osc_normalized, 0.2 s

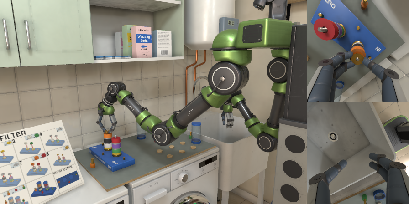R 444 -295 85, 0 0 -100, -87 49 0, 52, tips 0 -35 145, 12 34 147, -12 34 146. L 679 433 152, 0 0 -100, 80 60 0, 17, tips 0 18 144, 12 -19 147, -12 -13 145. Base. Camera -409 932 546, 78 -59 -21, -60 -80 -3

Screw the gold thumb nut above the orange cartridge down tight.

[0.000, 0.000, 0.000, 0.000, 0.000, 0.000, 0.16, 0.000, 0.000, 0.000, 0.000, 0.000, 0.000, 0.000, 0.000, 0.000, 0.001, -0.002, 0.010, 0.000, 0.000, 0.000, 0.95, 0.000, 0.169, 0.097, 0.000, -0.176, 0.087, 0.000, -0.114, 0.060, 0.000, 0.000, 0.000]
